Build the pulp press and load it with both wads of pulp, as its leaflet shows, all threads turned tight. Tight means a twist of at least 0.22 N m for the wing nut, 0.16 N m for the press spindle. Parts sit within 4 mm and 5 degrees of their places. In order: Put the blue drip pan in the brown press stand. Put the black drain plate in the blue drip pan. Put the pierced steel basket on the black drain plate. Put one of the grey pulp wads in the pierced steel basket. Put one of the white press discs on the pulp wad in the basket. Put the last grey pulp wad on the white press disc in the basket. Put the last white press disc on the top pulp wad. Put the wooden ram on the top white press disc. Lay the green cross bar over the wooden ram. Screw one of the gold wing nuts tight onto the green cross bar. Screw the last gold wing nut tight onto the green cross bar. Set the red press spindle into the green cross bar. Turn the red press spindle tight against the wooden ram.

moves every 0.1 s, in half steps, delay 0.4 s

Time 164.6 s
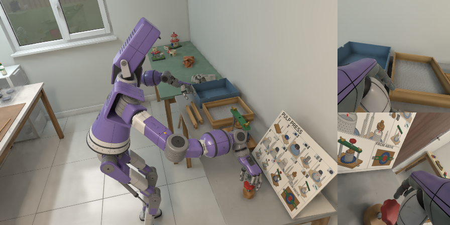C532 R565729447481597485562499422044t515506625i515586625m506544574r490540566e487669450 L513713635531577444413500451026t515482624i515424626m506457574r490460566e402681662

Rt500504500i500495500
Rt500504500i500496500
Rt500504500i500496500
Rt500504500i500496500
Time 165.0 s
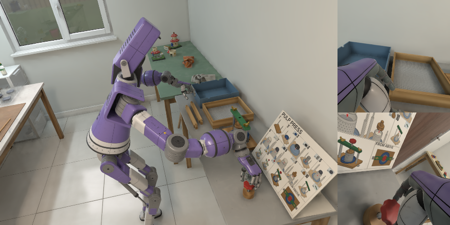C532 R565729447481597485562499422035t515511625i515578625m506544574r490540566e487669450 L513713635531577444413500451026t515482624i515424626m506457574r490460566e402681662

Ri500497500
Rt501510499i501491499m500500498r500500498
Rt501516497i502485496m500500497r500500497
Rt501517497i502483496m500500497
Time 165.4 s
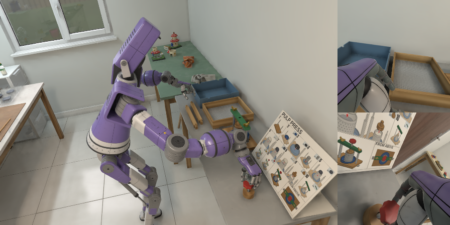C532 R565729447481597485562499422029t515515625i515574625m506544574r490540566e487669450 L513713635531577444413500451026t515482624i515424626m506457574r490460566e402681662

Rt501518497i502481496m500500497r500500497
Ri502482496m500500497r500500497
Rm500500497
Rm500500497r500501497
hold
R500484500m500500497r500501497
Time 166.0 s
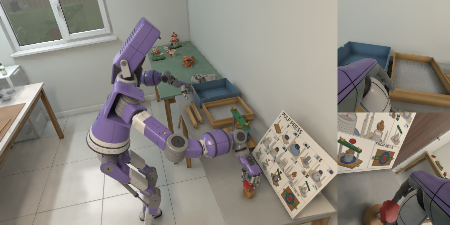C532 R565729447481597485562499421026t515517624i515572625m506544571r490540562e487669450 L513713635531577444413500451026t515482624i515424626m506457574r490460566e402681662

R500456500e500476490
R499430504500498500500m500500497r500501498
R498418510500496500500
R497422534500486502500
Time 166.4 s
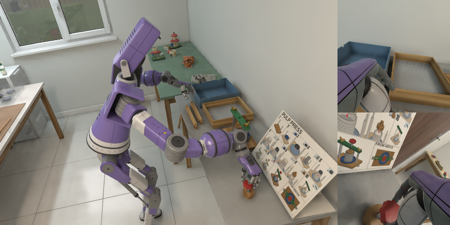C532 R565729447481597484562499422026t515517624i516572625m506544567r490541558e487669450 L513713635531577444413500451026t515482624i515424626m506457574r490460566e402681662

R497434567500474502500m500501499r500501499
R495448595500462500500
R493456615500454500500e511490506
R494462621502452502500e516492513
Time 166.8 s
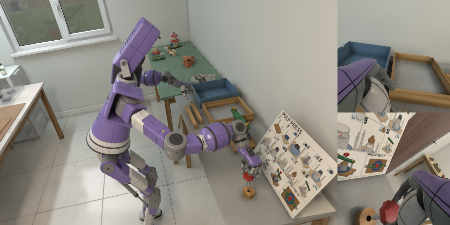C532 R565714449482597484564499423026t515517624i516572625m506544564r490542556e487664448 L513713635531577444413500451026t515482624i515424626m506457574r490460566e402681662

R494466621502452502500e520494520
R494466619500452500500e523496525
R492466621500452500500e527496530
R492466621502452500500e530496535
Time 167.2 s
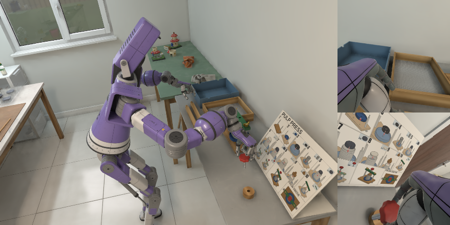C532 R564704469487597479583499444027t515517624i516572625m506545563r490543555e488661447 L513713635531577444413500451026t515482624i515424626m506457574r490460566e402681662

R492466619502452500500e531494539
R492466621502450500500
R494464619500452500500
R503468619500452500500
